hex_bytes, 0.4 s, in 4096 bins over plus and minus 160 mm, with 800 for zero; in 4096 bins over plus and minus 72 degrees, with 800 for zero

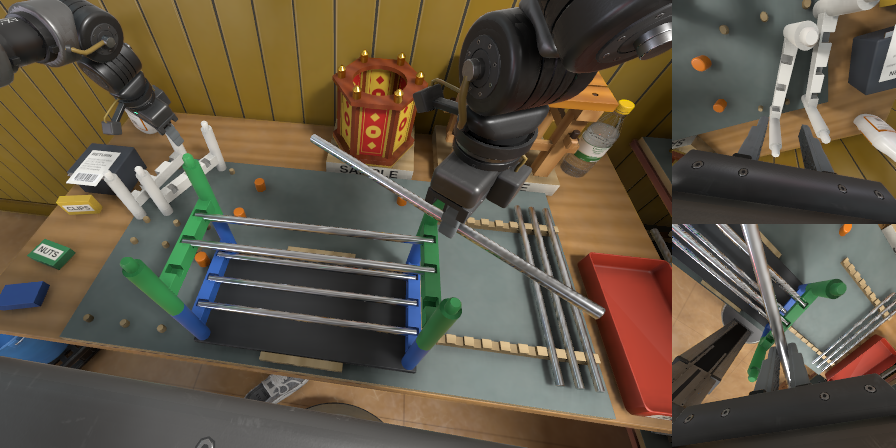R 151 336 243, 3 100 -1, 68 -2 73, 13. L -393 501 617, 1 96 28, -82 -15 56, 43. Base. Head 9 54. Camera 716, 0 81 58, 100 0 0

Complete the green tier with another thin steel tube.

B3A40D8137F57FC5ABFFE8008008008008008009B5800800800800800
